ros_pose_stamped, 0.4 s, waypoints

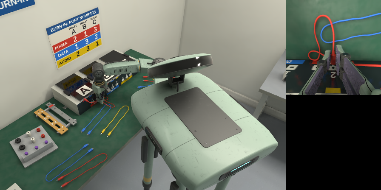R 675 186 50, 4 2 -100, -43 90 0, 10. Base. Camera -450 467 1125, 66 -34 -67, -45 -89 1
pose: {position: {x: 0.6749, y: 0.1861, z: 0.0497}, orientation: {x: -0.221, y: 0.975, z: 0.004, w: 0.022}}
gripper: {position: 0.0105}
base: {forward: 0.0000, left: 0.0000, turn_left: 0.000}

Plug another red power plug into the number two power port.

pose: {position: {x: 0.6824, y: 0.1891, z: 0.0512}, orientation: {x: -0.221, y: 0.975, z: 0.004, w: 0.022}}
gripper: {position: 0.0000}
